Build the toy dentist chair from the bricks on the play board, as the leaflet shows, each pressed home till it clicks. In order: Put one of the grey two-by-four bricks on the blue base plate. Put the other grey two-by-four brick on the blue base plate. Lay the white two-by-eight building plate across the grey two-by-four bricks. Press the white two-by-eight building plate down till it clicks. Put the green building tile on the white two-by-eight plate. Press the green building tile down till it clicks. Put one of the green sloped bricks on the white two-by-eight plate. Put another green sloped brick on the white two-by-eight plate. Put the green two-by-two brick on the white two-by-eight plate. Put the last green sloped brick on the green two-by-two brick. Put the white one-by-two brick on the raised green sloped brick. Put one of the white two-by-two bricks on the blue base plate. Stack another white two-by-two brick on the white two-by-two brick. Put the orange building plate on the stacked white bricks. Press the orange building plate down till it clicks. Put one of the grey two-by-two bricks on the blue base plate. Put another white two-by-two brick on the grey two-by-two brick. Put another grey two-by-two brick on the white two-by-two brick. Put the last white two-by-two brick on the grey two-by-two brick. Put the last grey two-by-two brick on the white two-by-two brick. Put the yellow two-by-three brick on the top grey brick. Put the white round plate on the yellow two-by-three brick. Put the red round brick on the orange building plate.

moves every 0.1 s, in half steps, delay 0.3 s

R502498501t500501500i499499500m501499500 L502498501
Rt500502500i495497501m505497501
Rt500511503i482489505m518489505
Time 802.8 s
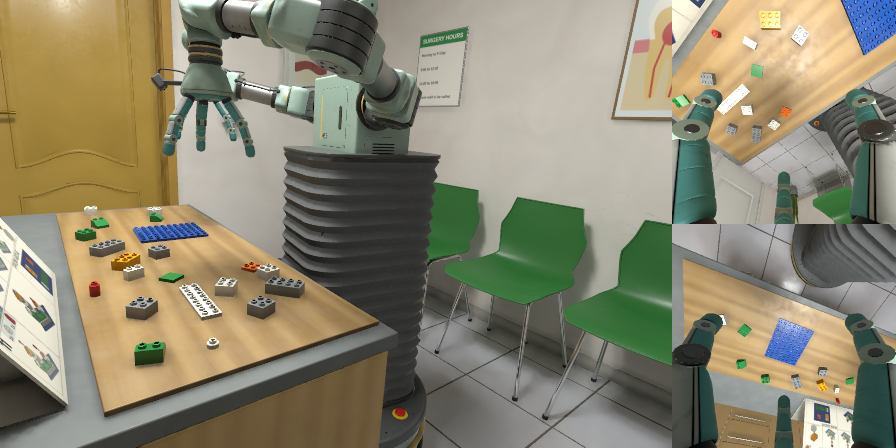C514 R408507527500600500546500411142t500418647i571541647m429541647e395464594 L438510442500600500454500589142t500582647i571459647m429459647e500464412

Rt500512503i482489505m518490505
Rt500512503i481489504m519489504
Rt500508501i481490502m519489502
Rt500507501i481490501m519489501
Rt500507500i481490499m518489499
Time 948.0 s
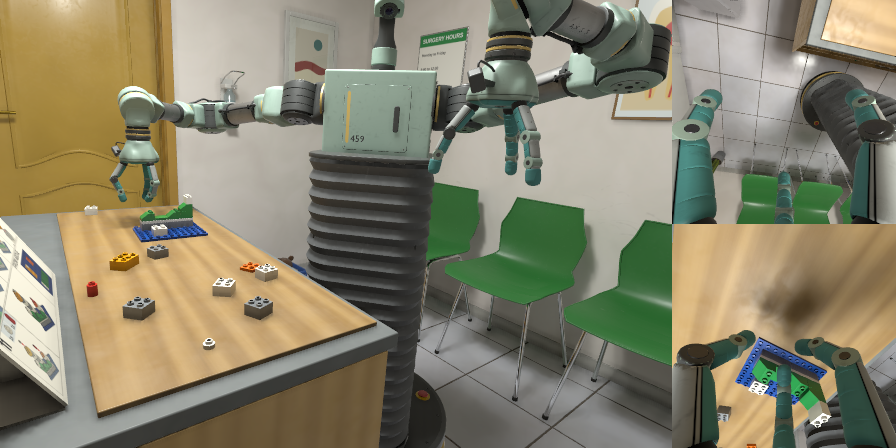C514 R367549516500600499581500558044t500455647i520511646m481511646e396494579 L556509400501600500402501522142t500582647i571459647m429459647e620464427

hold
hold
hold
hold
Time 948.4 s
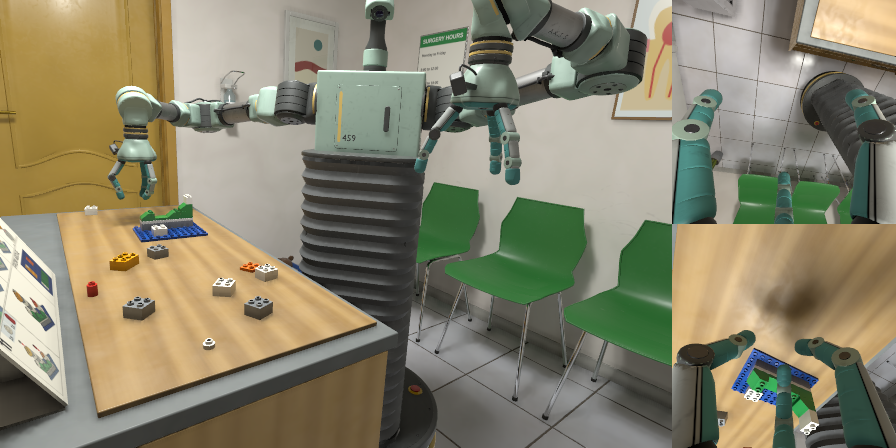C514 R365548519500600500581500559044t500455647i520511646m481511646e393494583 L554510403500600500402500522142t500582647i571459647m429459647e617464432

hold
hold
hold
hold
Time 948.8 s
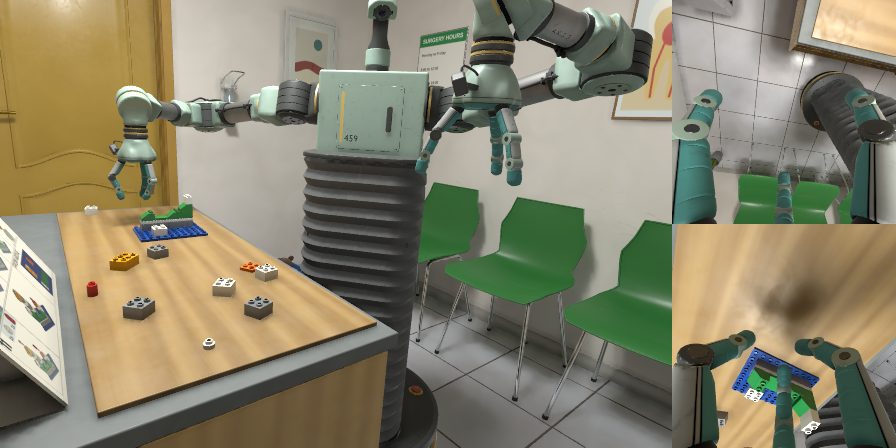C514 R365549519500600500581500559044t500455647i520511646m481511646e393494584 L553510403500600500402500522142t500582647i571459647m429459647e617464432

hold
hold
R475480515
R444464531500504500500
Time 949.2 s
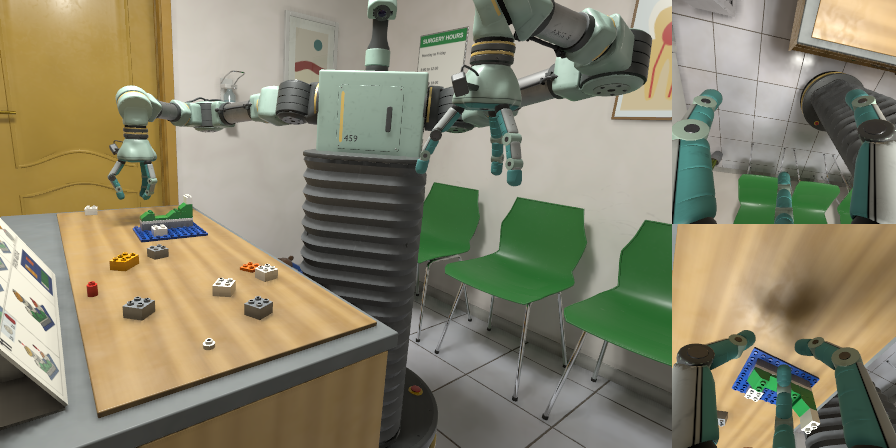C514 R365549519500600500581500559044t500455647i520511646m481511646e393494584 L554510403500600500402500522142t500582647i571459647m429459647e617464432

R401470551500508500500e494478495
R376490564500512500500e487486481
R358508573500514500500e480490468
R356516576500514500500e474488456
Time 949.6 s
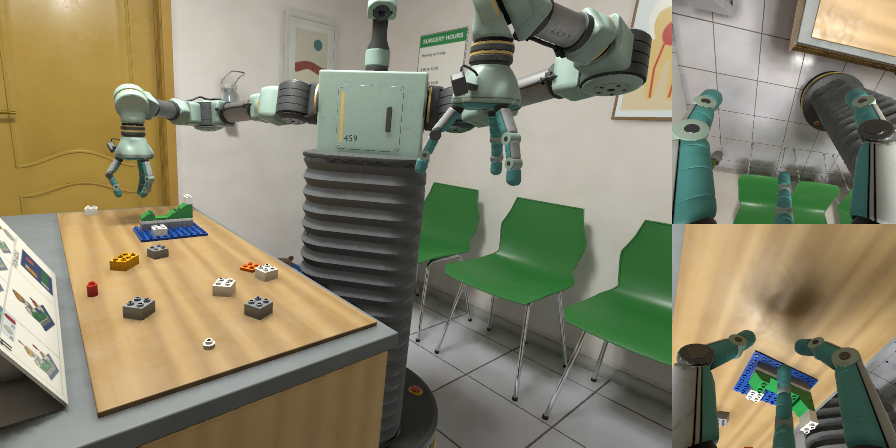C514 R361546521500600500581500558044t500455647i520511646m481511646e393492584 L554510403500600500402500522142t500582647i571459647m429459647e617464432

R364530572500512503500e470494445
R381542563500510503500
R418552544
R456554526500504503500
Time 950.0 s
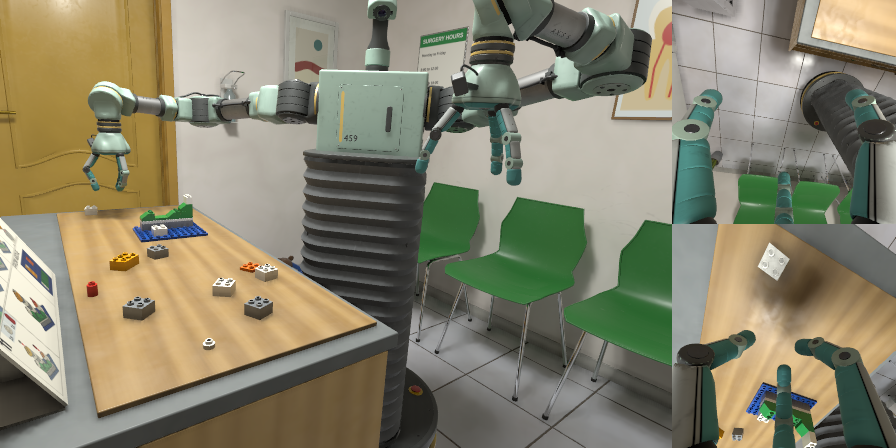C514 R338546532501600500585499552044t500455647i520511646m481511646e390490580 L554510403500600500402500522142t500582647i571459647m429459647e617464432

R484544510
R497526503
hold
R502500501
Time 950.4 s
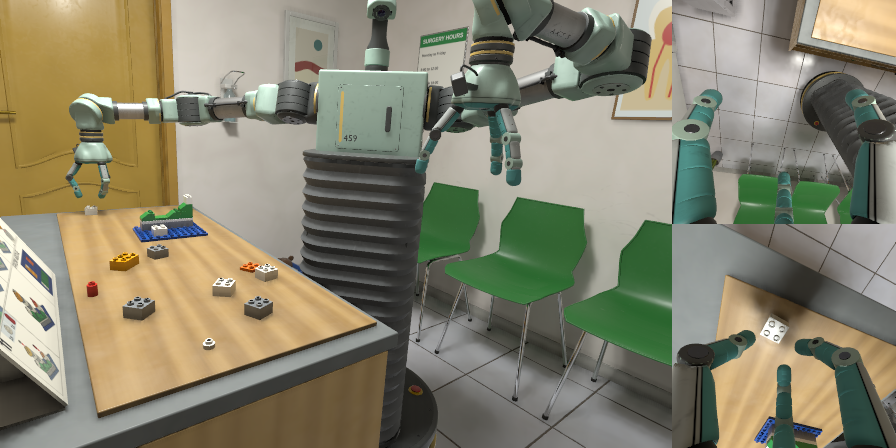C514 R322555541501600500588499548044t500455647i520511646m481511646e385490570 L554510403500600500402500522142t500582647i571459647m429459647e617464432

hold
hold
hold
R503522503t500504500i497498500m503498500
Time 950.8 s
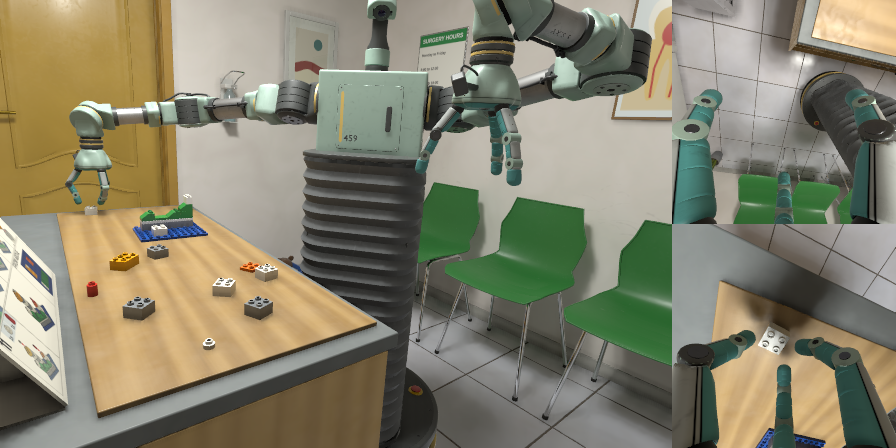C514 R321559541500600500588500548044t500455647i520511646m481511646e385491569 L554510403500600500402500522142t500582647i571459647m429459647e617464432

R505544504500502500500t500505500i496498500
R505544504t500505500m504498500
R503524503t500505500i496498500m504498500
R502504501t500505500i496498500m504498500
Rt500505500i496498500m504498500
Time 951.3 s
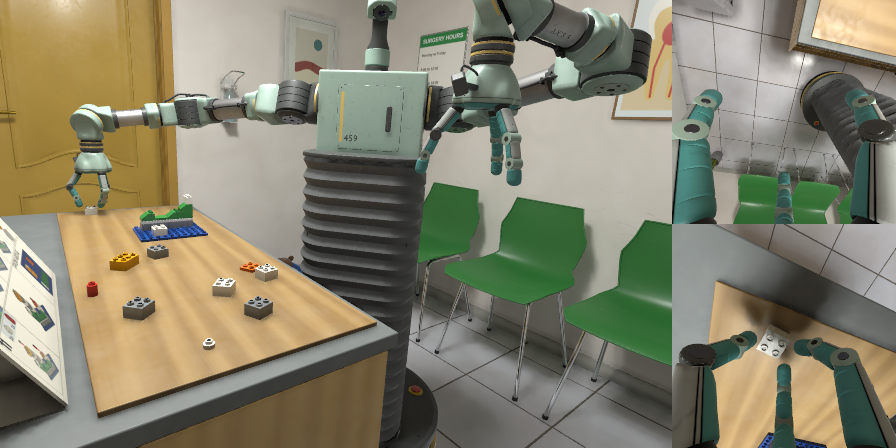C514 R321563541500600500588500547039t500458647i518510646m482510646e385492569 L554510403500600500402500522142t500582647i571459647m429459647e617464432

Rt500501500i496498500m504497500
Rt500502499i499499499m501499499
Rt500506498i495496497m505496497
Rt500511497i490494494m510493494
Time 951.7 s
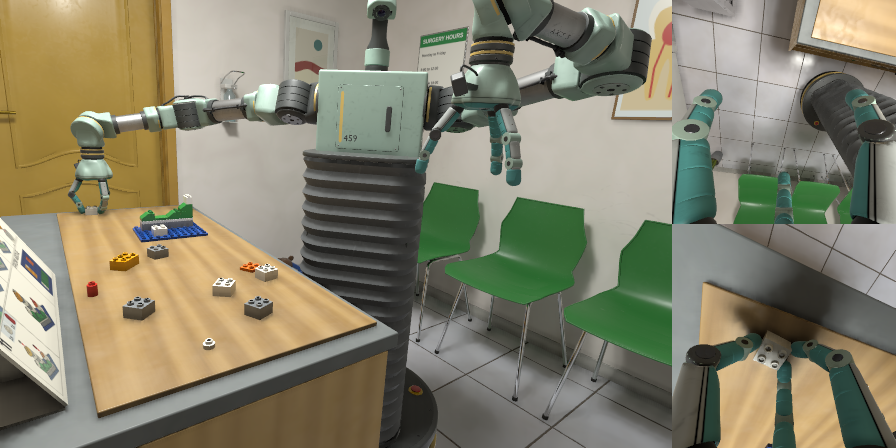C514 R321566542500600500588500547030t500463647i514509647m486509647e385492568 L554510403500600500402500522142t500582647i571459647m429459647e617464432

Rt500513497i488492493m512492493
Ri491493494m509493494
Rt500513497i496493497m505493497
R504490501i494493496m506493496
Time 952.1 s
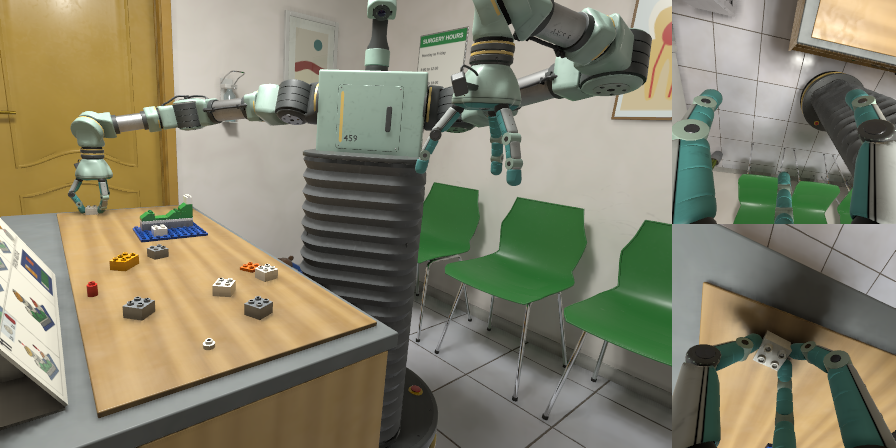C514 R321566542500600500588500547025t500464646i510508645m490507645e385492568 L554510403500600500402500522142t500582647i571459647m429459647e617464432

R506458499e504496508
R516422493e505486519
R548408469500498500500e515486538
R585418446500496500500e519490546
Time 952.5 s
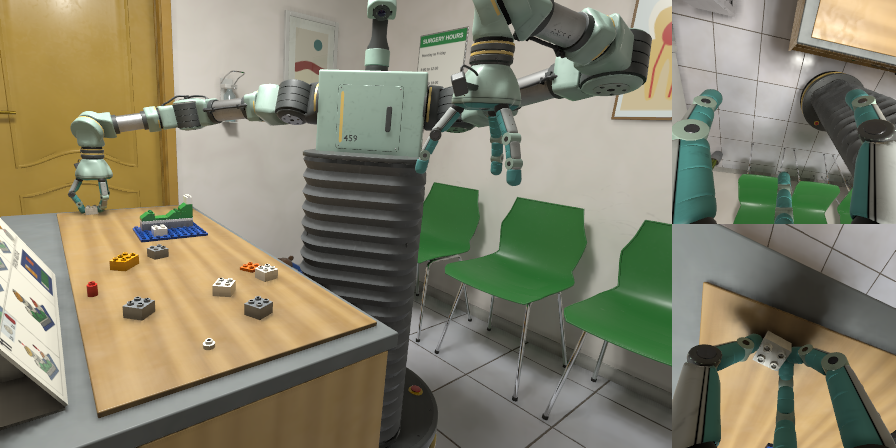C514 R321566542500600500588500547020t500464647i507507644m494507644e385492568 L554510403500600500402500522142t500582647i571459647m429459647e617464432

R617446425500494500500
R633468415500494500500
R638484409501494498500e510508519
R640490407501492498500e502510501
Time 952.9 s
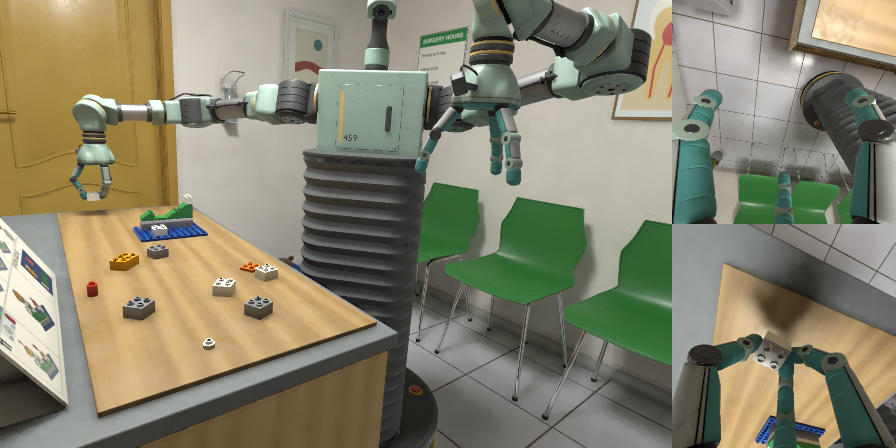C514 R327553537500600500588500548020t500464647i506507644m494507644e387491574 L554510403500600500402500522142t500582647i571459647m429459647e617463432

R640492407500492497500e494512488
R643490407500492497500e488506477
R643490407500492497500e479500460
R643490407500492497500e471496443
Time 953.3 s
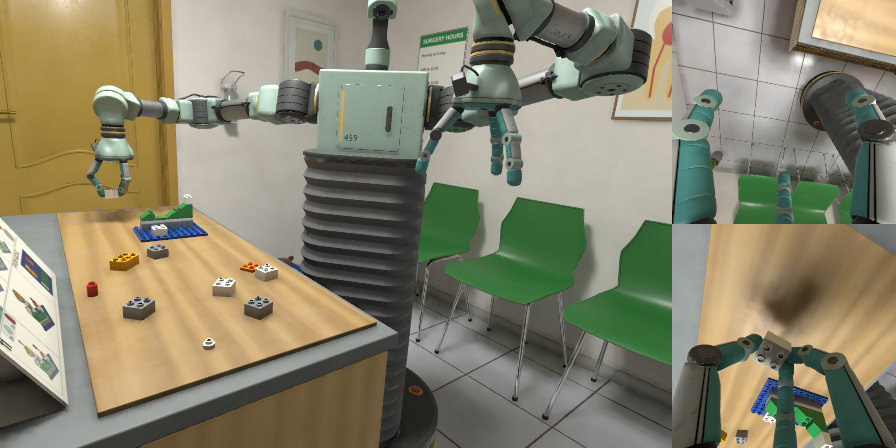C514 R350549522499600500586500551020t500464647i506507644m494507644e390492580 L554510403500600500402500522142t500582647i571459647m429459647e617464432

R634492411500492497500e467488429
R627498417e466482421
R599512436498496499500
R572526456
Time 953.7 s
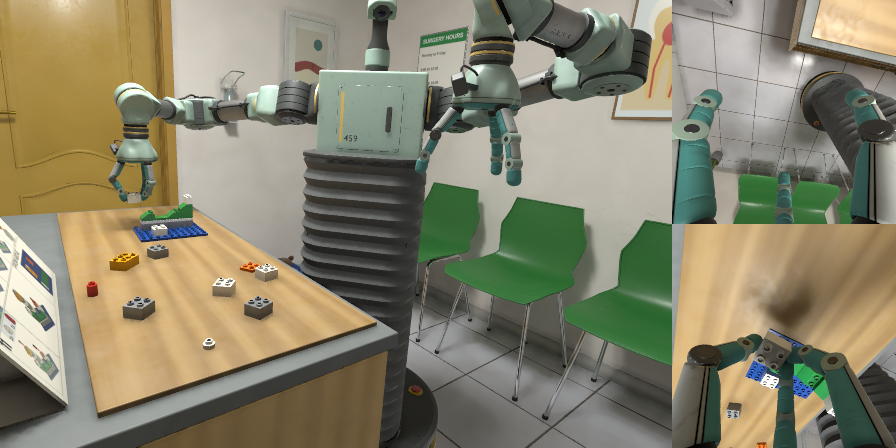C514 R374548505499600501583500555020t500464647i506507644m494507644e387492574 L554510403500600500402500522142t500582647i571459647m429459647e617464432

R539532478
R520532491
R507526498
R503522500
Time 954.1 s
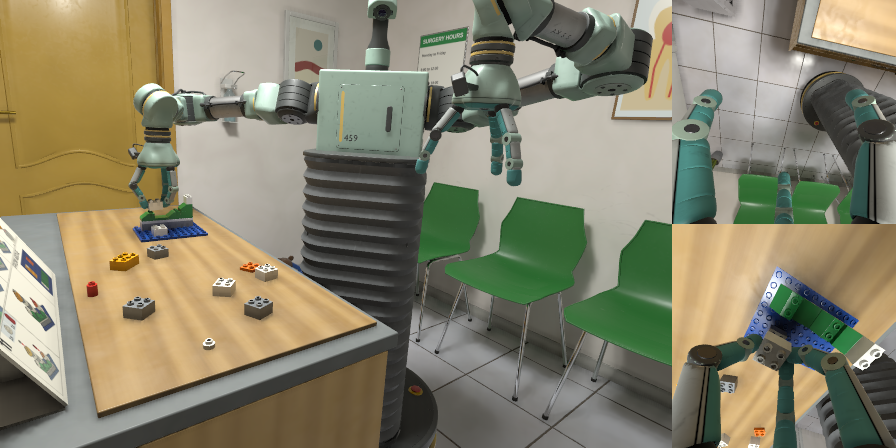C514 R392549493499600501582500557020t500464647i506507644m494507644e383489563 L554510403500600500402500522142t500582647i571459647m429459647e617464432

R502516501
R502510501
R502506501
R502502501
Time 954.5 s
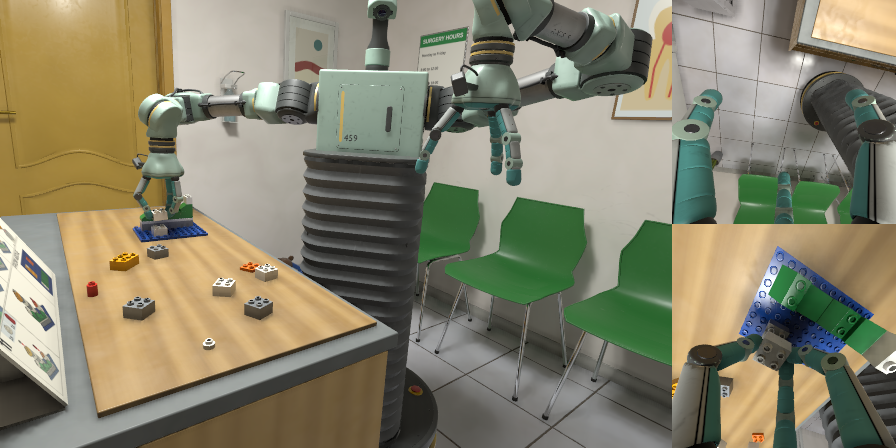C514 R394555491500600500582500557020t500464647i506507644m494507644e382489560 L554510403500600500402500522142t500582647i571459647m429459647e617464432

hold
hold
hold
R500502503495500506500
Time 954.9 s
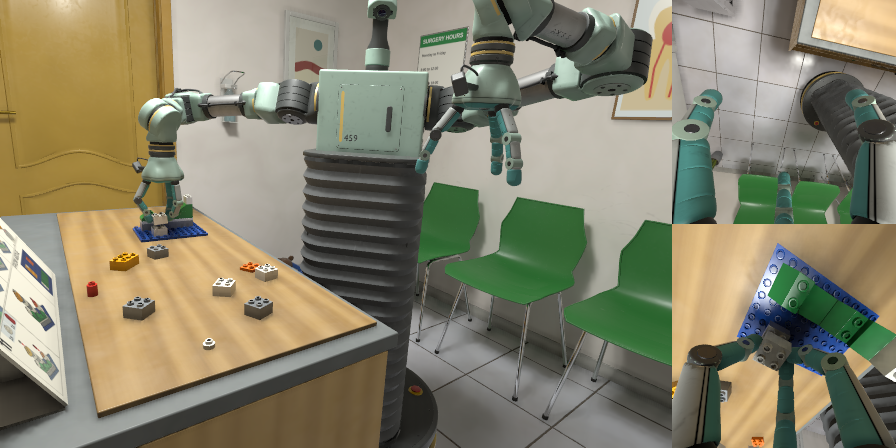C514 R394557491500600500582500557020t500464647i506507644m494507644e382488560 L554510403500600500402500522142t500582647i571459647m429459647e617464432

R500506503490502510500
R502508504490502510500
R502506504
R503504503
R502504501
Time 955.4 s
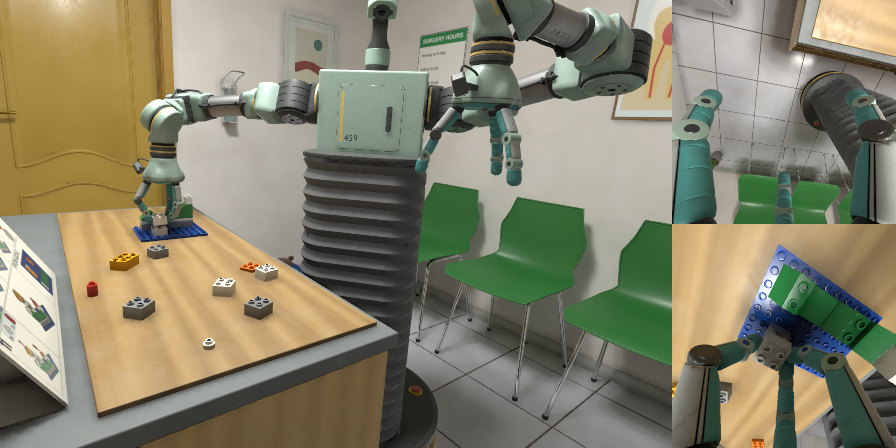C514 R394558491498600498582503557020t500464647i506507644m494507644e382489561 L554510403500600500402500522142t500582647i571459647m429459647e617464432

R502504501e496488489
R502502501
hold
R502500501
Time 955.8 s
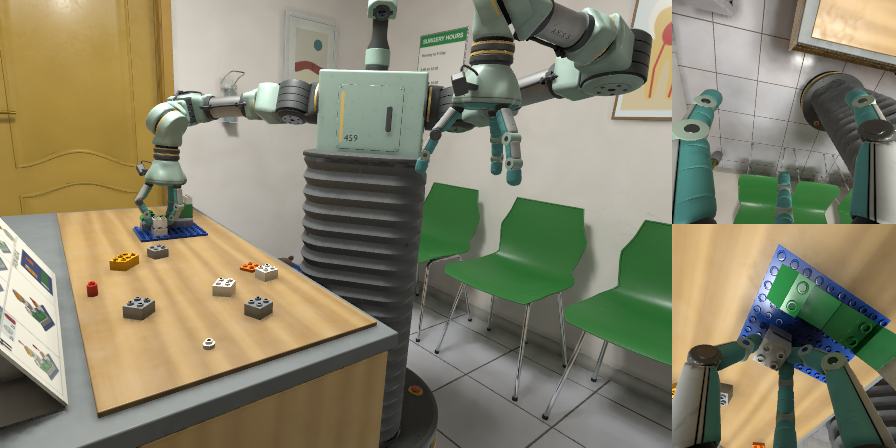C514 R394559491495600495582507557020t500464647i506507644m494507644e383490563 L554510403500600500402500522142t500582647i571459647m429459647e617464432

L502498501
hold
hold
Rt500520493i486489489m514488489
R502502501t500529488i477483479m524483478
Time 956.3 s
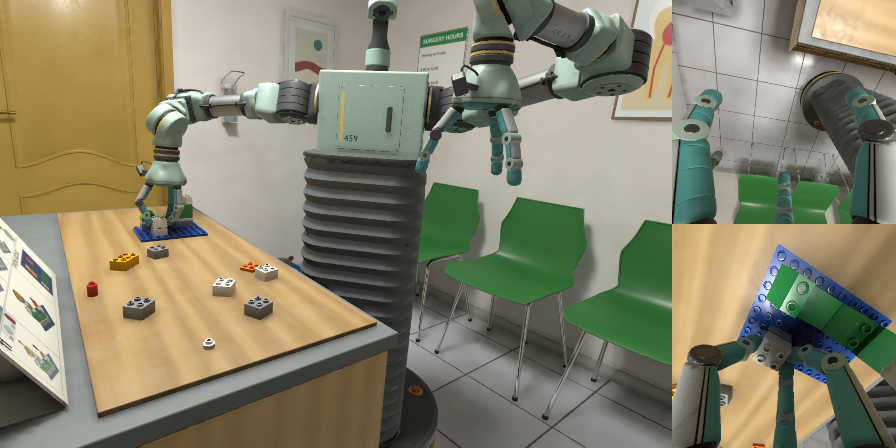C514 R394559492495600495582507557020t500464647i506507644m494507644e382488562 L554510403500600500402500522142t500582647i571459647m429459647e617464432

R502506501t500530487i476483478m525482477
R500510503t500531487i475482478m525482477
R501514506
R501518506
R499520507
R499522507
